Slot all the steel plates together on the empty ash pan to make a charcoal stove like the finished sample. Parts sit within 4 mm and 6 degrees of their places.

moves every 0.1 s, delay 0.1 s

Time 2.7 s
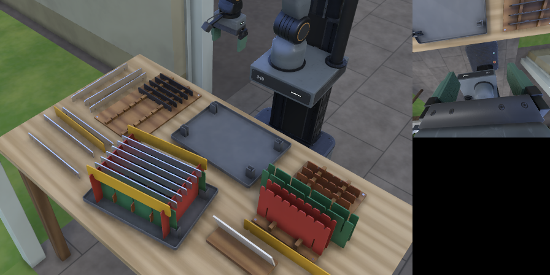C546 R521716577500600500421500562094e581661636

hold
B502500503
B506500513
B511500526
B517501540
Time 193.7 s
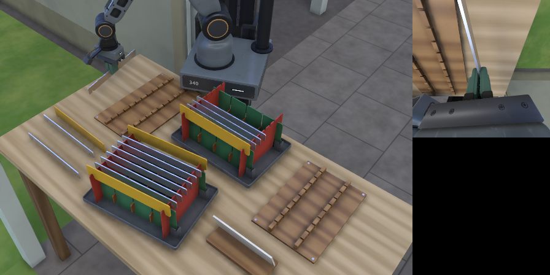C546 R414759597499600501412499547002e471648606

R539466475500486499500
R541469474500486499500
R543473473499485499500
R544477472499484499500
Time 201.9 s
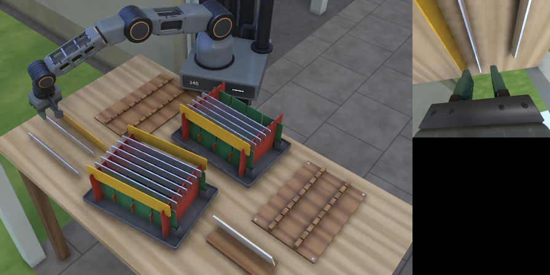C546 R361767546482597516434500425036e443698576

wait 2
R507502495501500500482
R515505490
R524509483
R531513479
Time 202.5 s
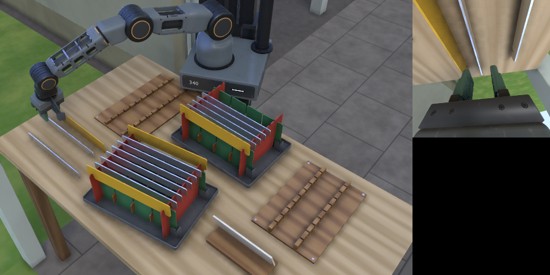C546 R364768544482597516434500425036e444696575

R531516478
R527518481
R517520488501500500500
R508519495
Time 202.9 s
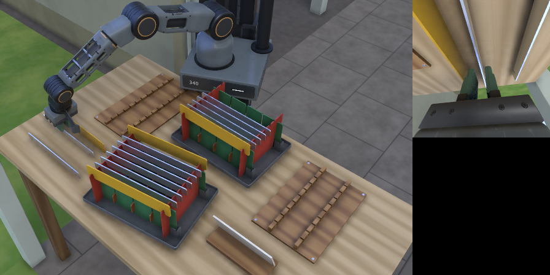C546 R376775535481597517434500425018e449691570

R502518499
R500515500
R500509500
hold
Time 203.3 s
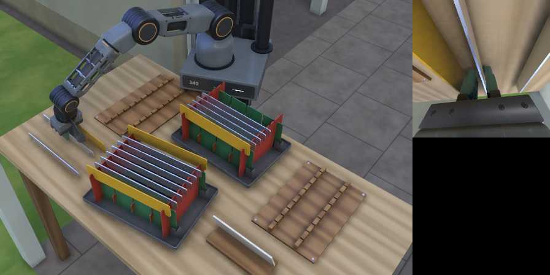C546 R378782533481597518434501425018e449695568

hold
R500499500500500500482
hold
hold
hold
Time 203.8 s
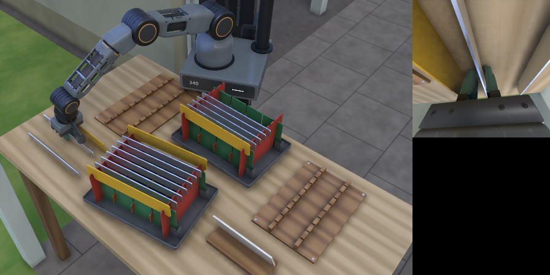C546 R378783533481597517434501425018e448696568

hold
hold
hold
R500495500
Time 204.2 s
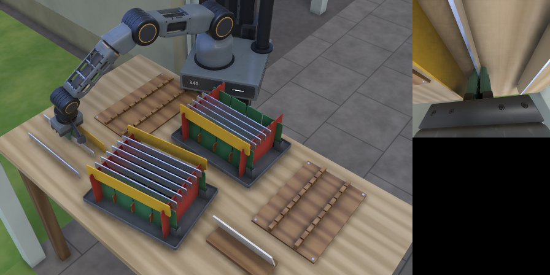C546 R378783533481597517434501425003e448696568

R500489500
R500484500
R500484500
R499489500
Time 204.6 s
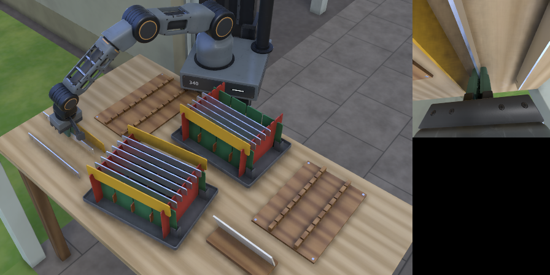C546 R378779533481597517434501425003e449693568

hold
R500500500
hold
R502498500
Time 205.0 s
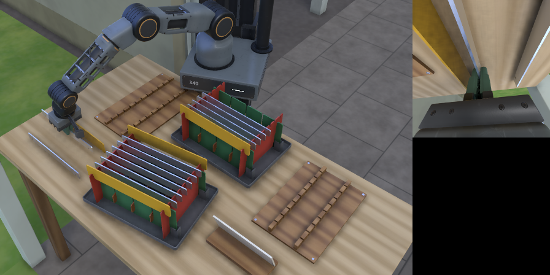C546 R378777533481597517434501425003e449692569

R507492500
R514483500
R523471499
R530462499
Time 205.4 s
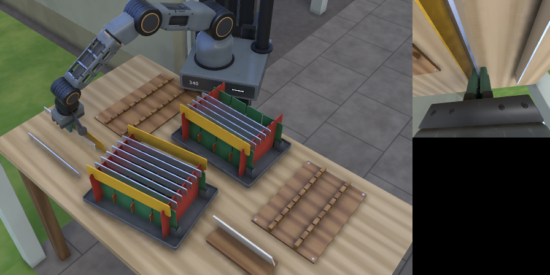C546 R382772533481597517434501425003e451687569

R535457499
R537456500500500500500
R537456500
R538456500
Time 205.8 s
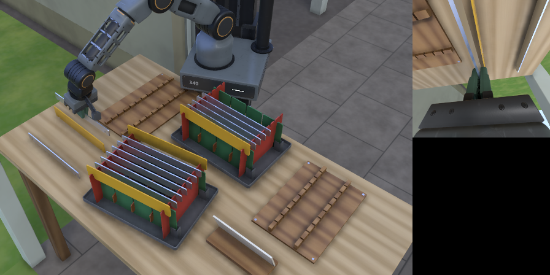C546 R397755533480597517434500425003e462669572

R539458499
R542460499
R544463500
R547466500
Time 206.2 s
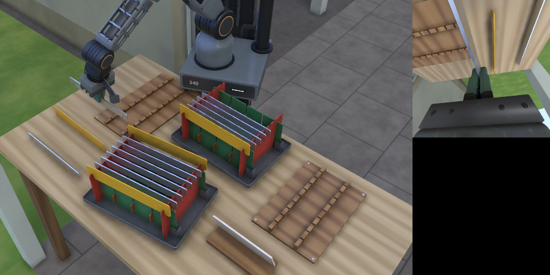C546 R414737533481597517434500424003e476654578

R549471499
R552476499
R553482499
R555486499
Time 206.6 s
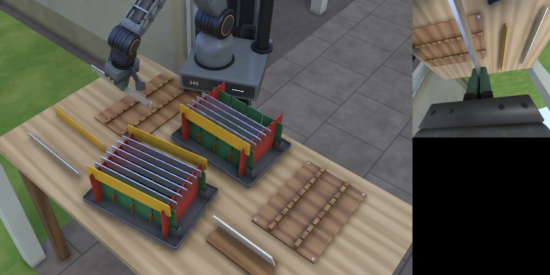C546 R436726533481597517434500425003e489645586

R557492499500499499500
R557496500
R557500500
R557503499
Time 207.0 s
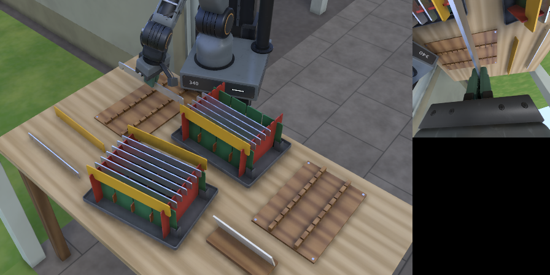C546 R460723533481597516435500424003e500640593

R557506499
R557508499
R557511499
R556513499
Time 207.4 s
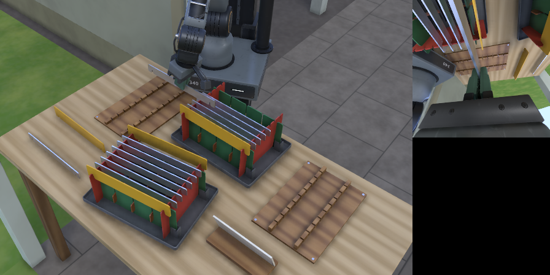C546 R484726532481597516435500424003e506639597

R555516500
R555518500
R554519499
R553520499
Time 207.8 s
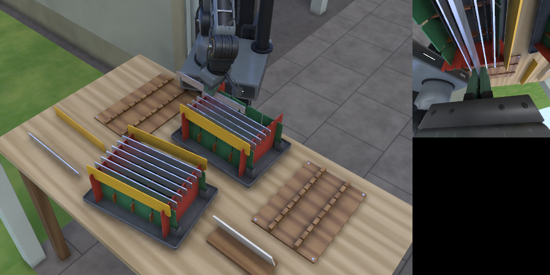C546 R507733532481597517435500424003e511639595

R548520499499500500500
R543518499
R532514499
R520509499
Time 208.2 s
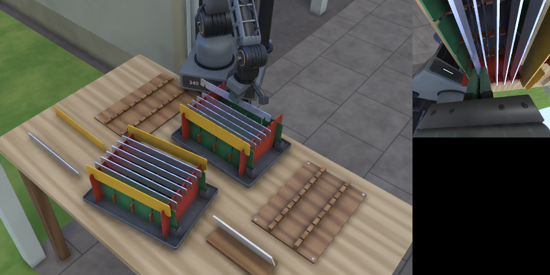C546 R527741532480597516435499424003e517642589

R510504500
hold
hold
hold
hold
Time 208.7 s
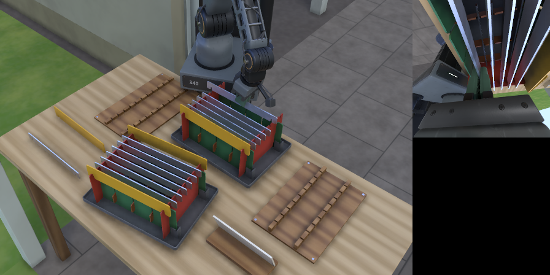C546 R530743532481597516435500424003e519642586

R500502501
R499504502
R499506502501500500500
R499506502
R499508501
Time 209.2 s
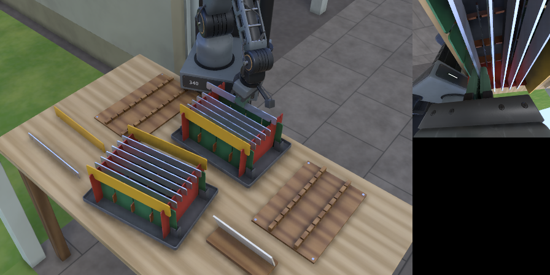C546 R530745532481597516435500424003e519643586

R499509500
R500510500
R500510500
R500510501500500500500
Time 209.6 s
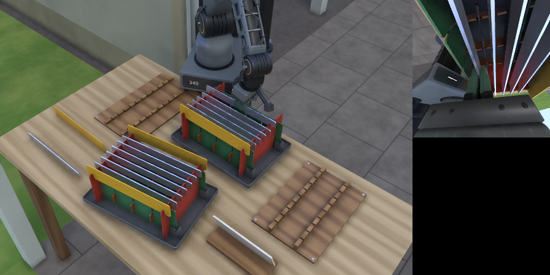C546 R530749532481597516435500424003e520644583

R500510501500500500512
hold
R500502501
hold
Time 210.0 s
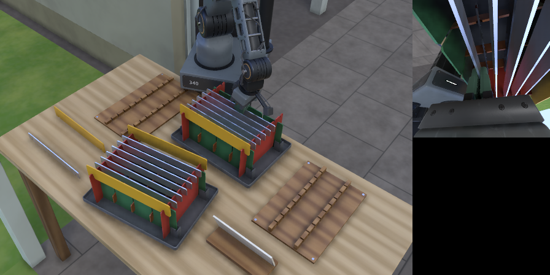C546 R530752532481597516434500424003e520645581

hold
hold
hold
hold
R500490499
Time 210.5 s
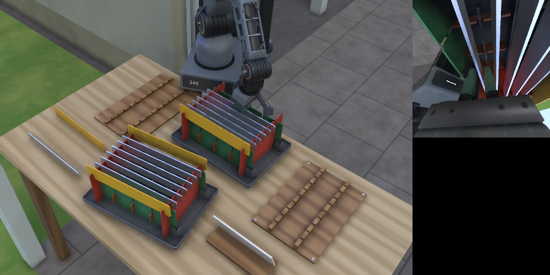C546 R530753533481597516435500424015e520645581

R499480499500501500521
R492474498498505501500
R485473495497509502500
R478477493496513502500
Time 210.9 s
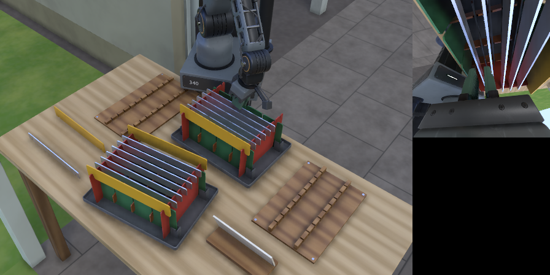C546 R528744532481597516431498427015e519643585

R474484491495516502500
R472491491494518503500
R472494490494518503500
R472496491494518503500
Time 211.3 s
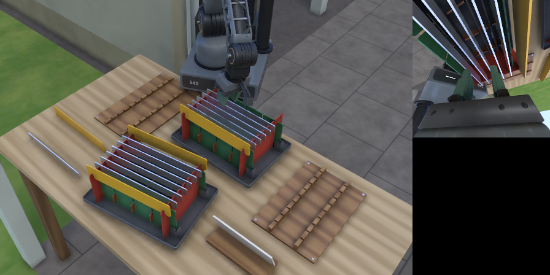C546 R517738528481597513416491446036e514641590

R472497491494518503500
R472498491494517502500
R472499491493517502500
R472500491493518502500
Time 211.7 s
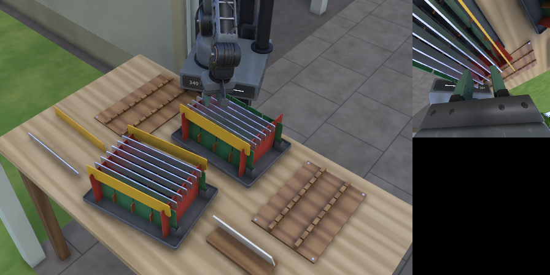C546 R504737524481598509406484471036e511641590

R472500491494518502500
R472500490494517502500
R472500491494517502500
R472500491494518501500
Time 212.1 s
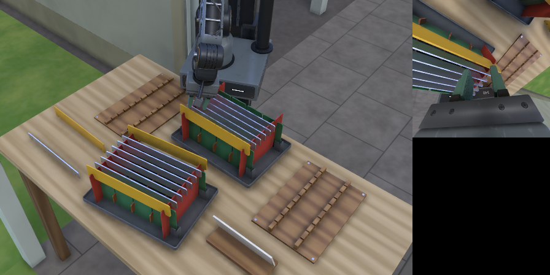C546 R492737520480598505402480499036e508641588

R472500491494518501500
R472500491494518501500
R472500491493517501500
R472500491493517501500
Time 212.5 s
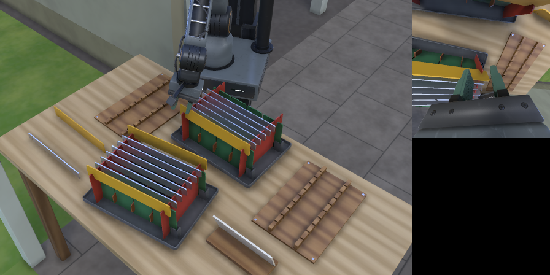C546 R480737517480598501406480527036e505642586

R472500491494518500500
R473500491494518500500
R472500491494518500500
R472500491494517500500
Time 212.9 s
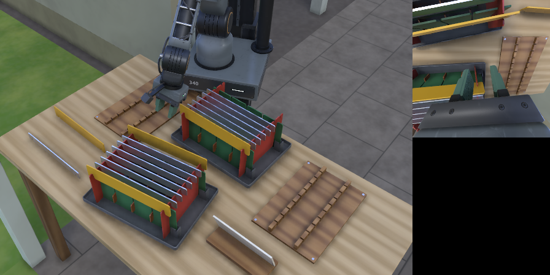C546 R468737513480598498416484552036e501644583

R472500491493517500500
R472500491493518500500
R472500491494518499500
R472500490494518499500
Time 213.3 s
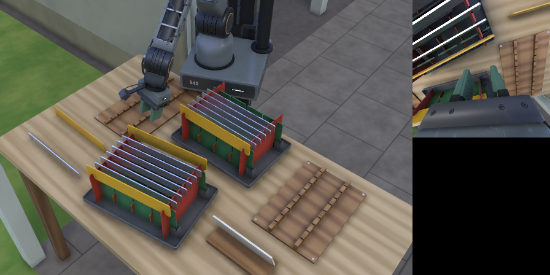C546 R456737509479598494433491574036e496646580

R472500491493517499500
R472500491493517499500
R472500491494518499500
R472500491494518499500
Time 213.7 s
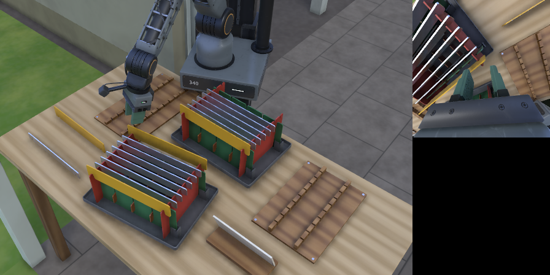C546 R443737505479597490455500589036e491649576

R472500491493518498500
R472500491493517498500
R472500491494517498500
R472500491494517498500
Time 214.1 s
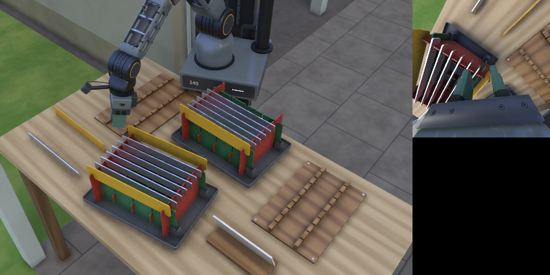C546 R431737501479597486480510597036e485653573

R472500491493517498500
R472500491493518498500
R472501491493518497500
R472502491493517497500
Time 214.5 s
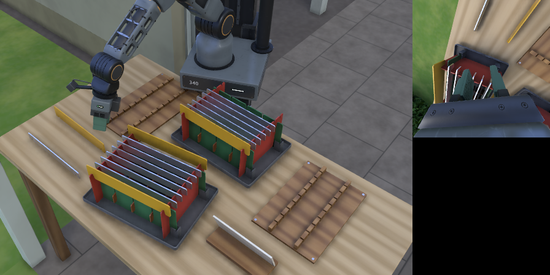C546 R419737497478596482507519598036e478658569

R472504491494517497500
R472507491494517497500
R472511491493518497500
R471516491493517497500
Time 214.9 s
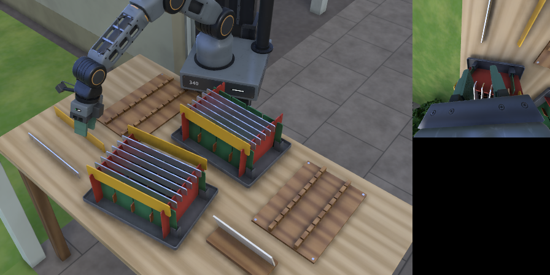C546 R407739493479595479532527591036e471666566

R472523491493517496500
R474534491494516496500
R478542493495514497500
R485545495496509498500
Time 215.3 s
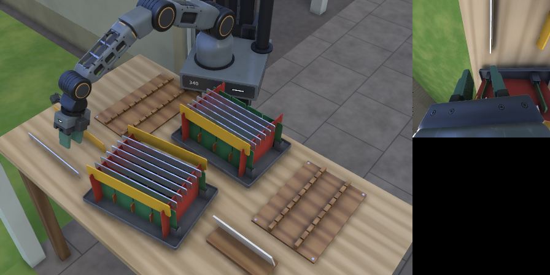C546 R395751490479595476555532577036e463679562

R491542497497505499500
R496531499
R499520500499501501500
R500509500
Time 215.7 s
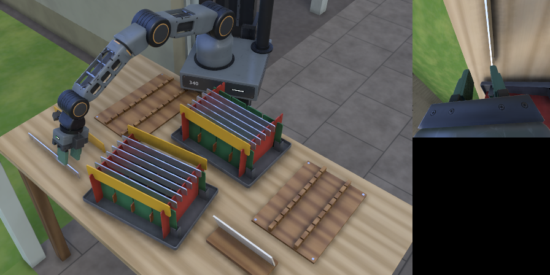C546 R392766489478594474561534572036e458691559

R501503500500500500500
hold
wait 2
R494501505500500500486
R486503512
